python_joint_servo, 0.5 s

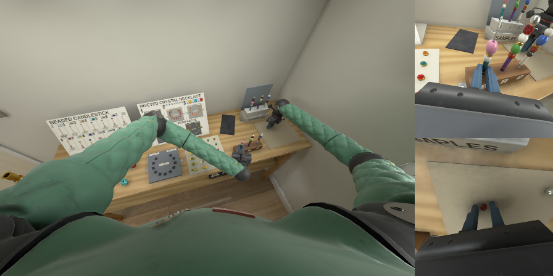R joints 34 49 -47 78 57 -79 -13, 782 -509 19, 0 0 -100, 52 -85 0, 26. L joints 61 1 -123 99 -15 -93 -63, 576 -239 70, 92 -20 -33, -21 -98 0, 10. Torso joints 898. Base. Camera 135 -10 845, 56 -2 -83, -4 -100 0
right.servo_j([0.592, 0.848, -0.819, 1.360, 1.003, -1.377, -0.224])
right.gripper.move(0.026)
left.servo_j([1.062, 0.026, -2.147, 1.723, -0.270, -1.624, -1.105])
left.gripper.move(0.010)
torso.move(0.898)
base.move(0.000, 0.000, 0.000)

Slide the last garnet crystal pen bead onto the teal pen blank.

right.servo_j([0.592, 0.846, -0.819, 1.356, 1.003, -1.376, -0.226])
right.gripper.move(0.011)
left.servo_j([1.062, 0.027, -2.146, 1.723, -0.266, -1.620, -1.105])
left.gripper.move(0.000)
